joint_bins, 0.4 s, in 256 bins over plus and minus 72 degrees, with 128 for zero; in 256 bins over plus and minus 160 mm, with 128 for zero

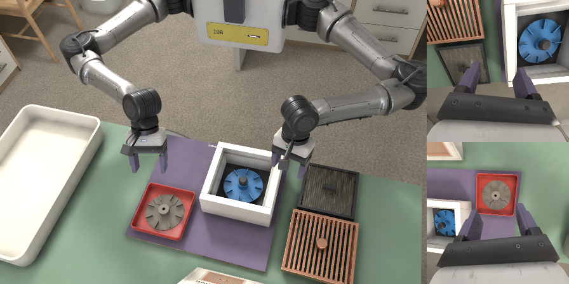R joints 91 30 -85 93 -112 77 52, 637 -97 189, 48 12 -87, 23 -97 0, 66. L joints 84 54 -78 113 -101 89 41, 522 256 148, 23 -3 -97, -28 -96 -4, 66. Torso joints 295. Base. Camera 1107 296 1062, -54 -23 -81, -29 95 -8

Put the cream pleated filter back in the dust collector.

128 128 128 128 128 128 128 179 119 155 132 140 115 110 136 178 128 128 128 128
